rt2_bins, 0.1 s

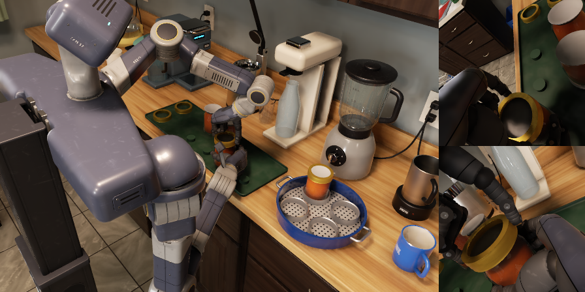R 481 93 68, 22 92 -31, 97 -23 0, 63, tips 16 8 124, 21 85 125, 4 86 126, -12 87 122, -28 82 110. L 480 90 128, 0 0 -100, 35 -94 0, 46, tips 15 -5 125, 15 -88 126, 6 -45 63, -10 -43 56, -22 -42 51. Base. Camera -192 -668 841, 52 61 -60, 77 -64 2

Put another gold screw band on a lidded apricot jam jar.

0 128 128 128 128 128 128 127 128 128 128 128 128 128 128 128 128 128 128 128 128 128 128 128 128 128 128 128 128 172 128 128 128 128 128 128 128 128 128 128 128 128 128 128 128 128 128 128
